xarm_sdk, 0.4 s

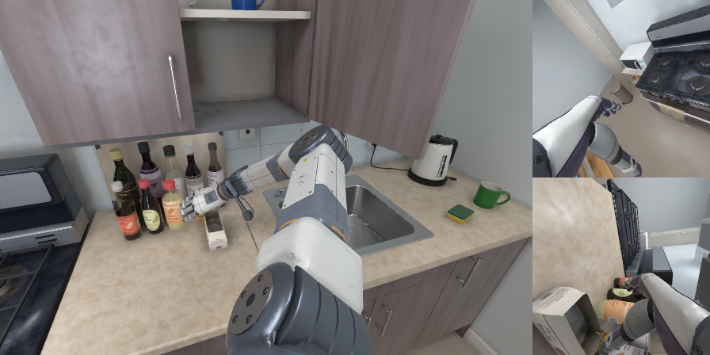R 427 -741 137, 47 -46 -76, 73 69 3, 96, tips 15 -12 123, 21 106 124, 4 106 125, -13 107 122, -28 104 102. L 585 219 618, 0 0 -100, -100 0 0, 96, tips 15 12 123, 21 -106 124, 4 -106 125, -13 -107 122, -28 -104 102. Base. Head -78 30. Camera 68 -89 684, 17 -85 -50, -98 -20 0
right.set_servo_cartesian([427.3, -740.8, 137.1, 177.4, 40.8, 131.6])
right.set_gripper_position(850)
right.move_thumb(15.0, -12.1, 123.1)
right.move_index(21.1, 105.7, 124.2)
right.move_middle(4.0, 106.4, 125.3)
right.move_ring(-12.5, 106.7, 121.6)
right.move_little(-28.1, 104.4, 102.2)
left.set_servo_cartesian([585.4, 219.1, 617.7, 180.0, 0.0, -90.0])
left.set_gripper_position(850)
left.move_thumb(15.1, 12.0, 123.1)
left.move_index(21.1, -105.7, 124.2)
left.move_middle(4.0, -106.2, 125.3)
left.move_ring(-12.5, -106.9, 121.5)
left.move_little(-28.1, -104.4, 102.2)
base.move(0.0, 0.0, 0.0)
head.move(-78.4, 29.8)

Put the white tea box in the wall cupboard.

right.set_servo_cartesian([398.1, -768.0, 134.5, 176.2, 36.5, 120.3])
right.move_thumb(14.9, -12.0, 123.1)
right.move_index(21.1, 105.6, 124.3)
right.move_ring(-12.6, 106.7, 121.6)
left.set_servo_cartesian([585.1, 219.1, 617.8, 180.0, 0.0, -90.0])
base.move(0.0, 0.1, 0.0)
